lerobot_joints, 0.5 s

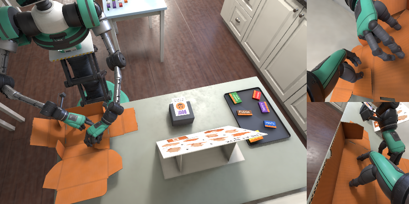R joints 64 28 -71 84 72 -54 -19, 526 3 17, 1 -2 -100, 39 92 -1, 83, tips 15 2 126, 23 98 127, 6 103 124, -10 40 58, -22 40 53. L joints 44 12 -20 62 78 -54 -86, 659 54 47, 46 -32 -83, -18 88 -44, 25, tips 15 -26 124, 24 -66 125, 6 -66 125, -10 -40 66, -22 -39 59. Torso joints 255. Base. Camera 1029 304 927, -50 11 -86, 28 96 -4
{"right_j1.pos": 63.6, "right_j2.pos": 28.4, "right_j3.pos": -71.5, "right_j4.pos": 84.4, "right_j5.pos": 71.5, "right_j6.pos": -53.7, "right_j7.pos": -19.1, "right_grip.pos": 87, "right_thumb_x.pos": 14.8, "right_thumb_y.pos": 2.3, "right_thumb_z.pos": 126.4, "right_index_x.pos": 23.3, "right_index_y.pos": 98.2, "right_index_z.pos": 126.7, "right_middle_x.pos": 5.9, "right_middle_y.pos": 103.2, "right_middle_z.pos": 123.9, "right_ring_x.pos": -9.8, "right_ring_y.pos": 40.4, "right_ring_z.pos": 58.3, "right_little_x.pos": -21.5, "right_little_y.pos": 40.5, "right_little_z.pos": 52.9, "left_j1.pos": 44.1, "left_j2.pos": 11.9, "left_j3.pos": -20.3, "left_j4.pos": 62.2, "left_j5.pos": 77.5, "left_j6.pos": -54.0, "left_j7.pos": -86.3, "left_grip.pos": 26, "left_thumb_x.pos": 14.9, "left_thumb_y.pos": -25.8, "left_thumb_z.pos": 124.4, "left_index_x.pos": 23.9, "left_index_y.pos": -66.2, "left_index_z.pos": 125.3, "left_middle_x.pos": 6.1, "left_middle_y.pos": -66.1, "left_middle_z.pos": 125.5, "left_ring_x.pos": -9.6, "left_ring_y.pos": -40.0, "left_ring_z.pos": 65.8, "left_little_x.pos": -21.7, "left_little_y.pos": -39.0, "left_little_z.pos": 59.5, "t1.pos": 254.8, "forward.pos": 0.0, "left.pos": 0.0, "turn_left.pos": 0.0}

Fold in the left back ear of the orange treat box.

{"right_j1.pos": 63.5, "right_j2.pos": 27.3, "right_j3.pos": -72.6, "right_j4.pos": 82.2, "right_j5.pos": 71.3, "right_j6.pos": -54.9, "right_j7.pos": -19.5, "right_grip.pos": 91, "right_thumb_x.pos": 14.6, "right_thumb_y.pos": -3.3, "right_thumb_z.pos": 125.6, "right_index_x.pos": 23.1, "right_index_y.pos": 99.6, "right_index_z.pos": 126.0, "right_middle_x.pos": 5.8, "right_middle_y.pos": 100.5, "right_middle_z.pos": 125.5, "right_ring_x.pos": -9.8, "right_ring_y.pos": 41.8, "right_ring_z.pos": 60.2, "right_little_x.pos": -20.7, "right_little_y.pos": 39.8, "right_little_z.pos": 55.3, "left_j1.pos": 48.7, "left_j2.pos": 19.4, "left_j3.pos": -24.7, "left_j4.pos": 69.0, "left_j5.pos": 72.4, "left_j6.pos": -65.6, "left_j7.pos": -81.3, "left_grip.pos": 28, "left_thumb_x.pos": 15.4, "left_thumb_y.pos": -26.1, "left_thumb_z.pos": 124.3, "left_index_x.pos": 23.9, "left_index_y.pos": -68.2, "left_index_z.pos": 125.3, "left_middle_x.pos": 6.1, "left_middle_y.pos": -68.2, "left_middle_z.pos": 125.5, "left_ring_x.pos": -9.6, "left_ring_y.pos": -40.0, "left_ring_z.pos": 65.9, "left_little_x.pos": -21.6, "left_little_y.pos": -39.1, "left_little_z.pos": 59.6, "t1.pos": 254.2, "forward.pos": 0.0, "left.pos": 0.1, "turn_left.pos": 0.0}
